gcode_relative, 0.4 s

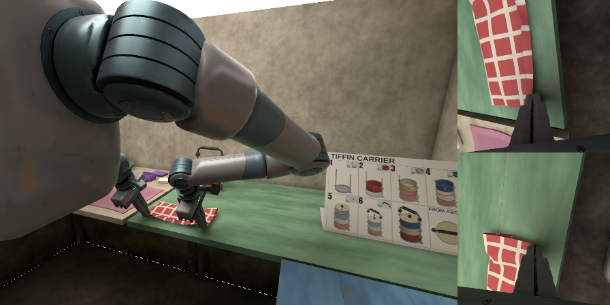R 458 -121 25, 48 -1 -88, -88 2 -48, 2. L 464 123 24, 48 -1 -88, -88 2 -48, 2. Base. Camera -157 -401 437, 93 28 -22, 29 -96 2

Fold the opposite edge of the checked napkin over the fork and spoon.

T1 G91 G1 X-0.4 Y0.2 Z0.2 A-0.1 B-0.4 C0.0 S25.8
T2 G91 G1 X0.0 Y0.0 Z0.0 A0.0 B0.0 C0.0 S29.6
